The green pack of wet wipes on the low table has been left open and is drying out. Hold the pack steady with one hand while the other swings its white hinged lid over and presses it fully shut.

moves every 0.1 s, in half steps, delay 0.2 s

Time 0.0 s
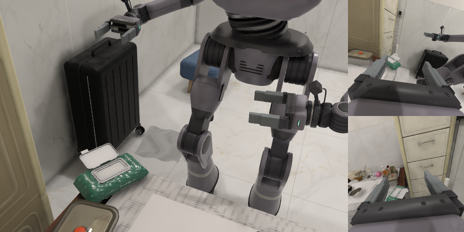C535 R450611523460506409409500541094e540583586 L556623442405507531531495595094e654601477

hold
R500502500 L500502500
R500508500e500508500 L500508500e500508500
R500514500e500516500 L500514500e500516500
R500522500e500524500 L500522500e500524500
R500528500e500530500 L500530500e500530500
R500536500e500538500 L500538500e500538500
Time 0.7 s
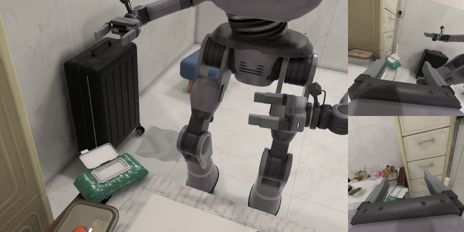C535 R450613523460506409409500541094e540584586 L556625442405507531531495595094e654602477

R500544500e500542500 L500542500e500542500
R500550500e499544497 L500548500e498544499
R500552500e497546497 L500552500e496544499
R500550500e499546497 L500550500e498544499
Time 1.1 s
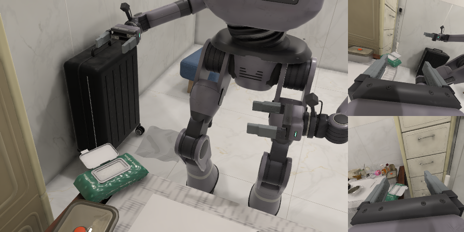C535 R450622523460506409409500541094e540594586 L556634442405507531531495595094e654612478

R500544500e500542500 L500542500e500542500
R500540500e500540500 L500540500e500542500
R500540500e500542500 L500542500e500542500
R500542500e500542500 L500544500e500542500
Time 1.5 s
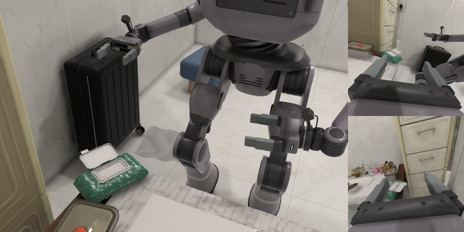C535 R451632523460506409409500541094e539604585 L556644442405507531531495595094e653621477

R500540500e500542500 L500540500e500542500
R500542500e500542500 L500540500e500542500
R500542500e499542502 L500540500e500542500
R500544500e500542500 L500544500e500542500
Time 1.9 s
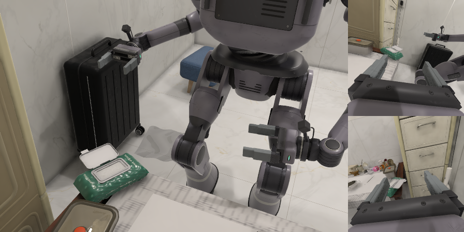C535 R451640523460506409409500540094e540611585 L556652442405507531531495595094e653628477

R500542500e500542500 L500542500e500542500
R500540500e500542500 L500540500e500542500
R500542500e500542500 L500542500e500542500
R500542500e500542500 L500542500e500542500
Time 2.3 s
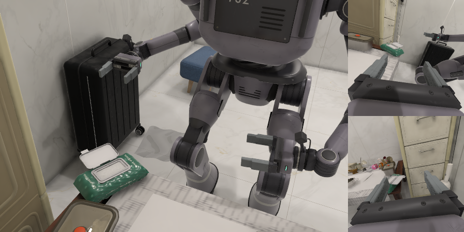C535 R451649523460506409409500541094e539620585 L556661442405507531531495595094e653637478

R500540500e500540500 L500540500e500542500
R500538500e499540502 L500540500e500540500
R500538500e499540502 L500540500e500540500
R500542500e500542500 L500542500e500542500
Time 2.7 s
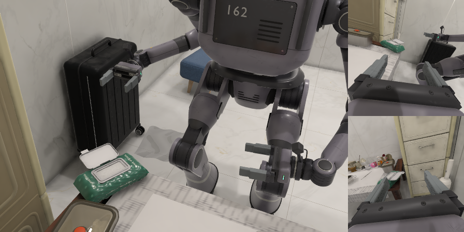C535 R451658523460506409409500541094e540629585 L556670442405507531531495595094e653646478

R500542500e500542500 L500540500e501542498
R500542500e500542500 L500542500e500542500
R500542500e500542500 L500542500e500542500
R500544500e500542500 L500544500e500542500
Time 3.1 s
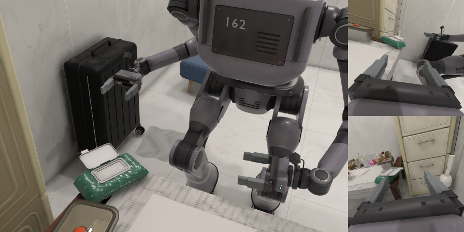C535 R450666523460506409409500541094e539637585 L556679442405507531531495595094e653655478

R500542500e500542500 L500542500e500542500
R500540500e500542500 L500540500e500542500
R500540500e500542500 L500540500e500542500
R500542500e500542500 L500542500e500542500
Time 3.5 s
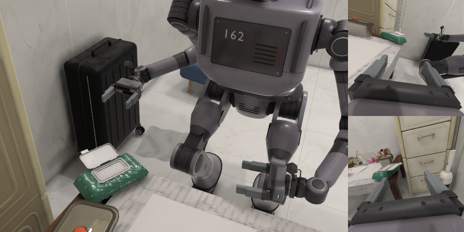C535 R450677523460506409409500541094e540649585 L556689442405507531531495595094e653666478

R500542500e500542500 L500542500e500542500
R500544500e500542500 L500542500e500542500
R500542500e500542500 L500542500e500542500
R500540500e499542502 L500554500e501542498
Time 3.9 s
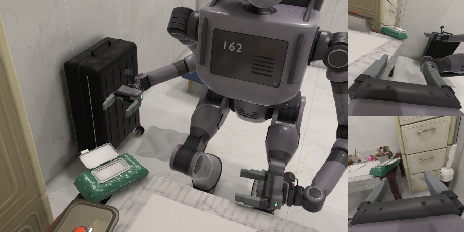C535 R451684523460506409409500541094e540655585 L556697442405507531531495595094e653673478

R498536499e501540503 L500566500e499544497
R498530499e503538505 L500572500e499544496
R501496498e503502505 L501502498503500499500e503506499
Re500484500 L499500497505500497500e496486499
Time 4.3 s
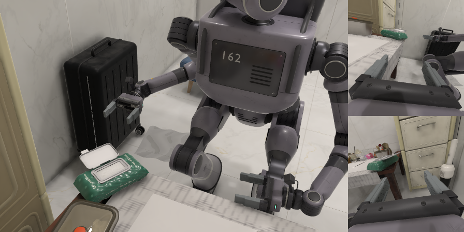C535 R451693524460506409409500541094e539664585 L556699442405503531531505595091e654681478

hold
hold
hold
R496496482509490505460 L479496506503500492460
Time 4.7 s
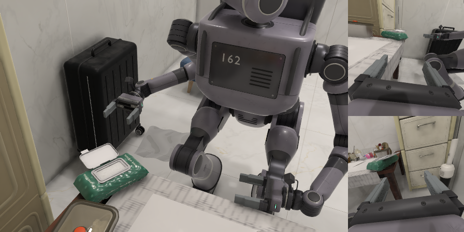C535 R451692523460506409409500541094e540664586 L556699442405503530530508595094e654682478

R491490463518478510460 L454490510498498487460
R492488455521474513460 L432484513496498482460
R491488457523474514460 L424480513494496481500
R491488457523474514460 L420478513492496480460
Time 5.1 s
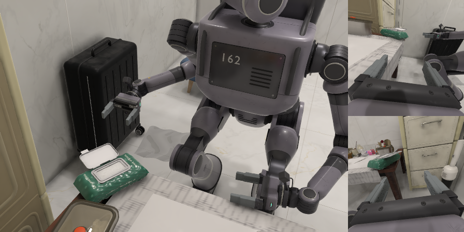C535 R449691518469512406405493531077e532663590 L549697443405509530530505595094e652682476

R491488457521474513460 L419478515491496478460
R491490459521474513460 L419478515491496478460
R489488458523474514482 L420478513492496478480
R491488459523474512500 L420478513492496478500e437496449
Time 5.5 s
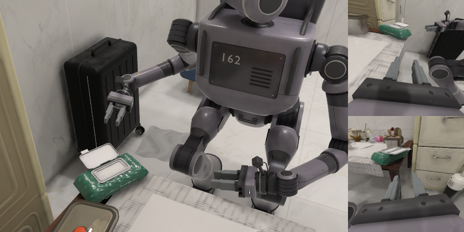C535 R448688509485525404403480510008e516660596 L532693447407525526529507595008e644683468

R491488459521474511500 L420478513491496478500e435486436
R490488461521474513500 L420478511491494478500e424484445
R490488461521474513500e415482489 L422480512492494478500e413482456
R490488461521474513500e419490477 L422478514492496478500e406476458
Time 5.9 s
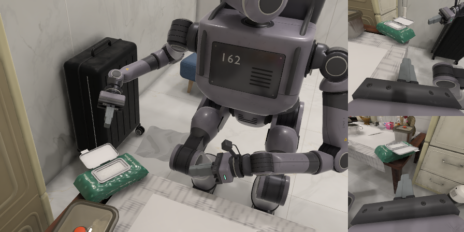C535 R446686501499538408405472490000e502656599 L517688450411539523528508596000e633682459

R488488460521474513500e416486474 L420478511492496478500e401468463
R487488462521474513500e412472473 L420478511492496478500e396464476
R487488462523474514500e411464468 L422478514492496478500e397458487
R487490462523474514500e413460463 L425478515492496478500e401450488
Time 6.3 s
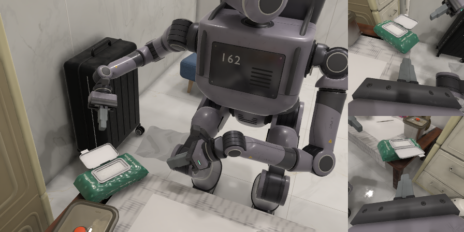C535 R443683492513555417413466464000e479651594 L497683453418555517526510596000e608675450

R488488460521474513500 L430478513492496480500e408446490
R489488465520476511500 L442482508492496485500e427446490
R490488467520478511500 L456486506496498488500e445448488
R492492478512484508500 L473492504498498493500e469462485
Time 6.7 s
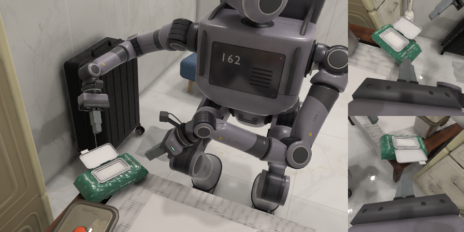C535 R441681484521569431426465443000e461642585 L482678456427568511525512596000e588664448

L489496501e489480488
R500500500 Le498494493
R500498500500500500500 L501500498500500500500
hold
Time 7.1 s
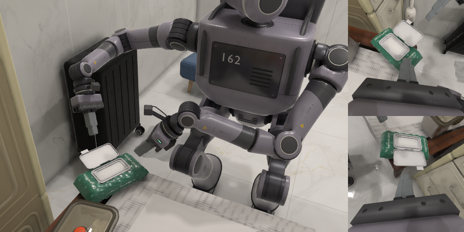C535 R439679480524575438433467434000e455637581 L477677457430571509525512596000e584658445

hold
R500526494 L498518499497500501500
R501552485 L499534497495500503500
R504564476 L499540497
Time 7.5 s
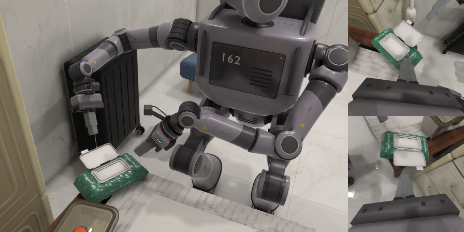C535 R439679480524575438433467433000e455637580 L477677457430571509525513596000e584659446

R508558469 L499532497
R511540466 L500530500
R513518468 L500526500
R511506480500502500500 L500516500
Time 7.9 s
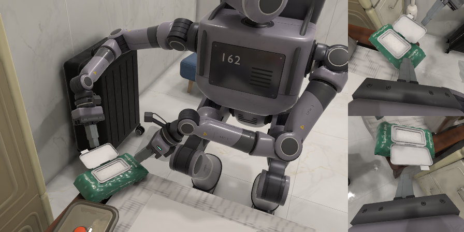C535 R440692475524575439433467433000e450636574 L477684456430571507525515596000e586662447

R504502493
hold
hold
R508494490 L502510501
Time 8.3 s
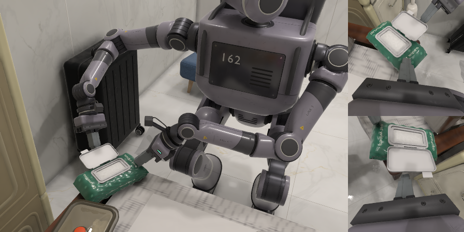C535 R442693471524575438432467434000e449635573 L476686456429570507525515596000e586662448

R515486482 L502512501
R512476483e489480490
R506470489e489474494
R506466494e492476497 L499512502
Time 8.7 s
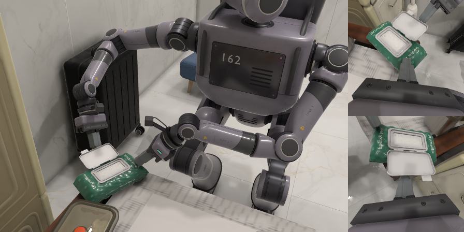C535 R444691469524575438432467434000e447633571 L477686456429570507524515596000e587662448

R505462491502500501500e493480496
R509460486506502502500e487470487
R512458477506504502500e479444476
R516464472508506503500
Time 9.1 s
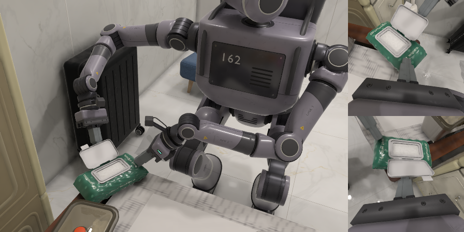C535 R445684467523576439432468434000e445627570 L476686456429570507525515596000e586662448

R518472470508506503500e473364434
R520478465508508503500
R527488456508506501500
R531492451508506503500
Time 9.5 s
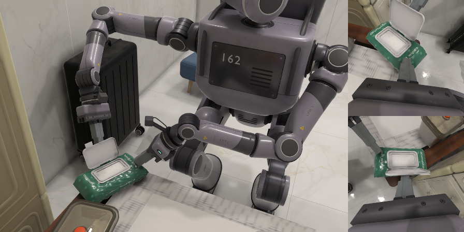C535 R449676461519579442430470435000e440603557 L476686456429570507525515596000e586662448

R533502452508506503500
R530510453508506503500
R528514454508506503500
R524516460
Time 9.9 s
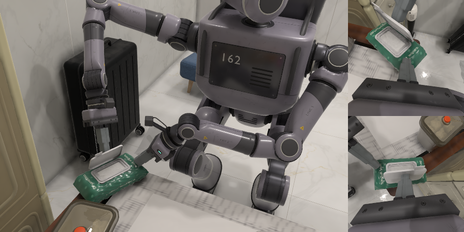C535 R455676451515583447428473437000e442588537 L476686456429570507525515596000e586662448

R518518470
R511520485
R504522493
R500526500
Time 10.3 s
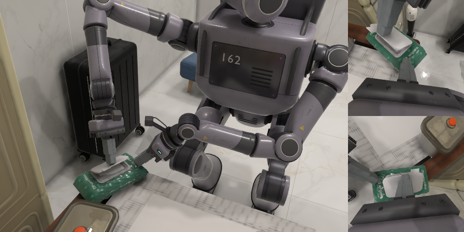C535 R460679444513585449426474438000e444584525 L476686456429570507525515596000e586662448

R497526503
R499518502
hold
R500504500
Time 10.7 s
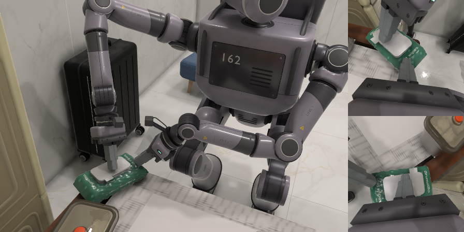C535 R460684444513585448426474438000e445585521 L476686456429570507525515596000e586662448

hold
hold
R500508500
R500512500
R500514500
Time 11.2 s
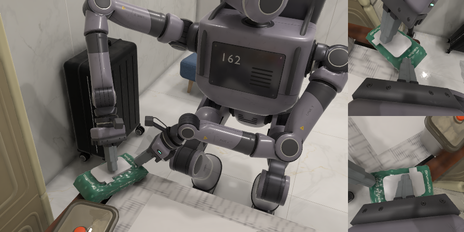C535 R460685444513585448426473438000e445585520 L476686456429570507525515596000e586662448

R499518502
hold
R497520501
hold
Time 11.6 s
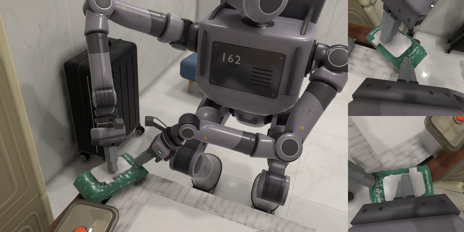C535 R460685443513584448426473438000e446585519 L477686456429570507524515596000e586662448

hold
R498490506503500499540 L506482500497504497540e501488485
R496460511503500499540 L515450499492510497540e503480473
R495424515500500500540 L528418499487514502540e508484475
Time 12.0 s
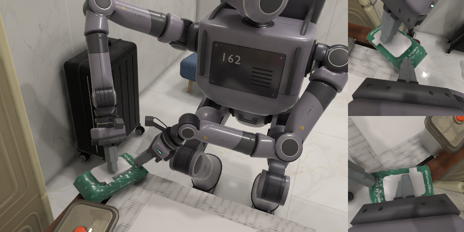C535 R460685444513584448426473438000e445585520 L477686456429570507525515596000e586662448

R493410521499500502540 L541414497485514501540e515492482
R492412529500500500540 L552416494485514501540e520492477
R492416535500500500540 L557424494487516502540e520500484
R492430531500500500540 L552438494489514501525e516502489
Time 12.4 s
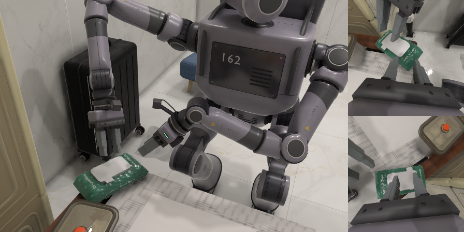C535 R459669448513585448426473438046e444582533 L484670456429571507533525591054e588660443

R494446523502500501518 L541452497492510499500e513496485
R497472514 L524474497
R498490506 L509492499498502499500
hold
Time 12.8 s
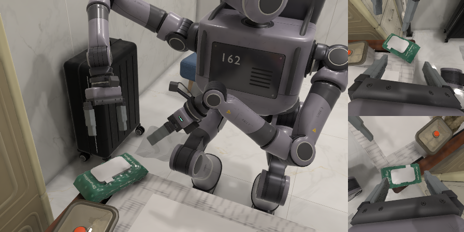C535 R458655454513585449426473438094e445582548 L494658455430571508541532586094e592659439

hold
hold
hold
hold
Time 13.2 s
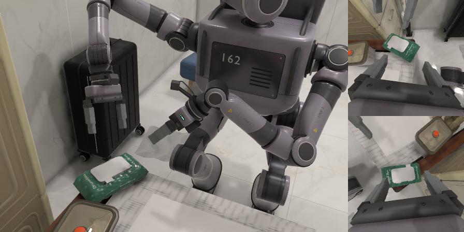C535 R457655454513585449426474438094e445582549 L494658454430571508541532585094e592659439

hold
hold
hold
hold
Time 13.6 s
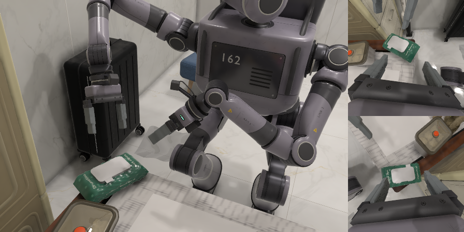C535 R457655454513585449426474438094e445582549 L494658454430571508541532585094e592659439

done
